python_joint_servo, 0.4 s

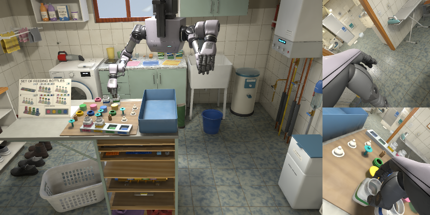R joints -33 39 130 29 -54 5, 326 -335 93, 0 0 -100, 94 34 0, 37, tips 15 20 124, 23 73 125, 5 72 125, -11 40 61, -27 38 55. L joints 57 26 95 27 -114 3, 593 425 471, 0 0 -100, -100 0 0, 96, tips 15 12 123, 26 -105 124, 5 -106 125, -16 -106 122, -40 -102 103. Torso joints 788. Base. Camera 1752 629 851, -82 -33 -47, -35 94 -3
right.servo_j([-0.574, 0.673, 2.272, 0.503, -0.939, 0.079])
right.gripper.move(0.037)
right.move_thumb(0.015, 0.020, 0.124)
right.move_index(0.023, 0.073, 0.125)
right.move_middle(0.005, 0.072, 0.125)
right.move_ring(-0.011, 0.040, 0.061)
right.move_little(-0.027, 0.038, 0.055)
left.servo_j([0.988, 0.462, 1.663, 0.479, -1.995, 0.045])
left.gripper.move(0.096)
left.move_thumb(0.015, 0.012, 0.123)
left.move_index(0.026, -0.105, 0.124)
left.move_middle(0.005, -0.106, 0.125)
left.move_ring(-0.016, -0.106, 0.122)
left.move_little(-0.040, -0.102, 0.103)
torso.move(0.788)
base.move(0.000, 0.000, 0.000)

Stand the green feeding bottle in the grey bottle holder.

right.servo_j([-0.577, 0.683, 2.279, 0.503, -0.939, 0.090])
right.gripper.move(0.022)
right.move_thumb(0.017, 0.032, 0.122)
right.move_index(0.022, 0.066, 0.124)
right.move_middle(0.005, 0.067, 0.124)
right.move_ring(-0.011, 0.041, 0.057)
right.move_little(-0.027, 0.039, 0.052)
